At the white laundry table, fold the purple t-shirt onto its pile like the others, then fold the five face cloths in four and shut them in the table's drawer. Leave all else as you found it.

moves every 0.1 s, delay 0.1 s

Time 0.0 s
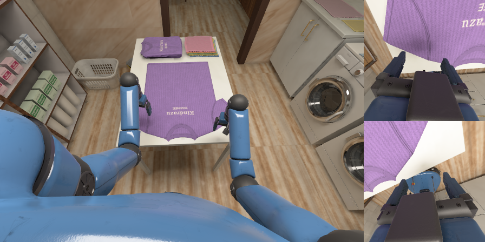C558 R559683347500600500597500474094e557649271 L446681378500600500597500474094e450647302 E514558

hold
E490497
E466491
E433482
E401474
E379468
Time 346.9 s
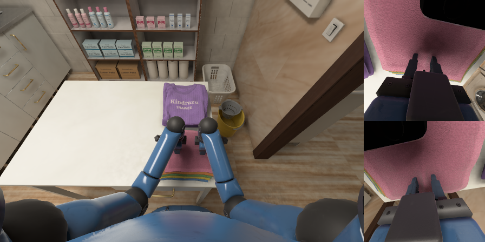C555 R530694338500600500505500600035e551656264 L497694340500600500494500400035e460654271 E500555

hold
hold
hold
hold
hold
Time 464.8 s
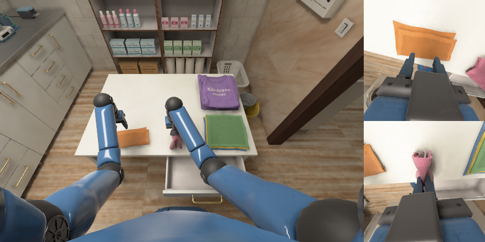C555 R495690364500600500599500511010e531641293 L417687371500600506599499512049e437646292 E500555

hold
hold
hold
hold
hold
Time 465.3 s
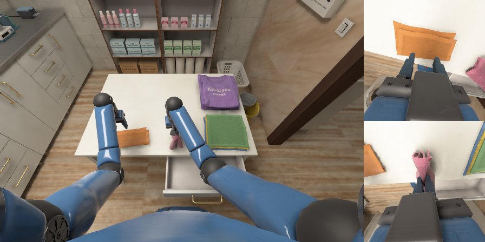C555 R495690364500600500599500511010e531641293 L417687371500600506599499512049e437646292 E500555

hold
hold
hold
hold
hold
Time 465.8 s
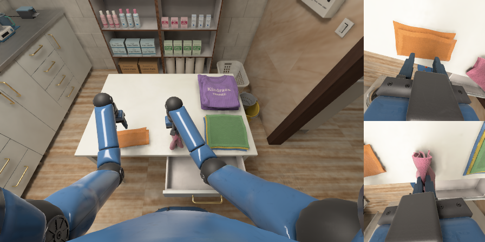C555 R495690364500600500599500511010e531641293 L417687371500600506599499512049e437646292 E500555

hold
hold
hold
hold
hold
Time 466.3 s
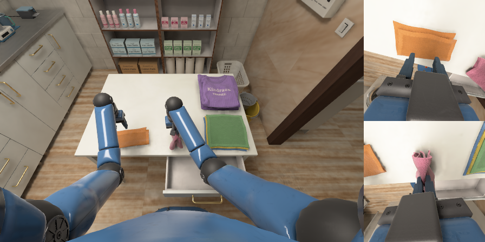C555 R495690364500600500599500511010e531641293 L417687371500600506599499512049e437646292 E500555

hold
hold
R501499494
R502499487501501500500
R504499479502501500500
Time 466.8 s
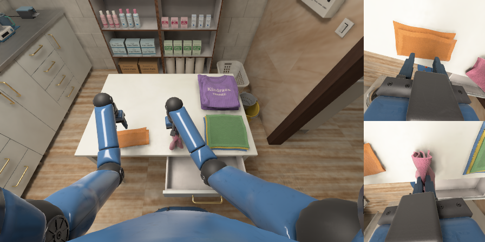C555 R495690361500600501599500510010e532643290 L418687371500600506599499512049e437646292 E500555

R507498473503501500500
R509498468504502499500
R510498466504502499500
R510499467504502499500
R511500471504502498500
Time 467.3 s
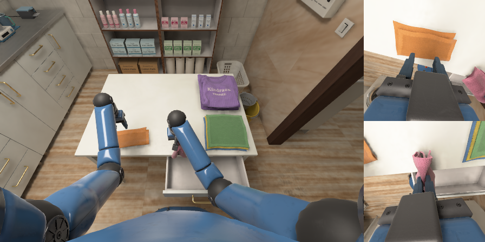C555 R499689344502600508600498507010e539652274 L417687371500600506599499512049e437646292 E500555

R513502474503502497500
R516504476502502497500
R519508477501502496500
R523511477501503495500
R525512479500503494500
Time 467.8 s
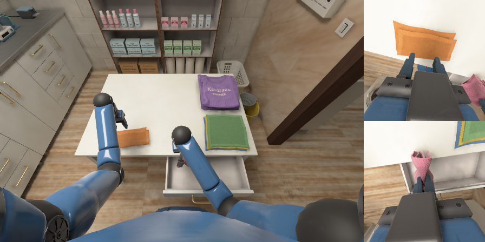C555 R509692330508599512600491503010e547657260 L417687371500600506599499512049e437646292 E500555

R527513482499503493500
R529513487499502493500
R530513491499502493500
R532512495500502491500
R536511498500501489500
